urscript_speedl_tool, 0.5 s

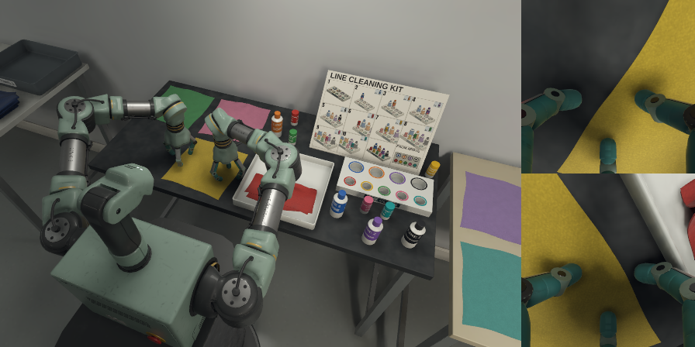R -113 929 792, 6 100 -3, 10 -4 -99, 59, tips 0 -37 147, 32 19 147, -33 19 146. L -303 929 879, -6 100 3, 81 3 58, 59, tips 0 38 147, 33 -19 147, -33 -19 146. Base. Camera 946, 0 76 65, 100 0 0

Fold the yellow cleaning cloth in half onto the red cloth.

speedl(in_tool([-0.001, -0.004, 0.001, 0.00, 0.00, 0.00]), a=5) # right
rq_move(184) # right
set_thumb([0.000, 0.013, -0.002]) # right
set_index([-0.012, -0.007, -0.002]) # right
set_middle([0.014, -0.008, -0.001]) # right
speedl(in_tool([0.001, 0.004, -0.001, 0.00, 0.00, 0.00]), a=5) # left
rq_move(182) # left
set_thumb([0.000, -0.013, -0.003]) # left
set_index([-0.012, 0.007, -0.003]) # left
set_middle([0.012, 0.008, -0.004]) # left
set_base([0.000, 0.000, 0.000])
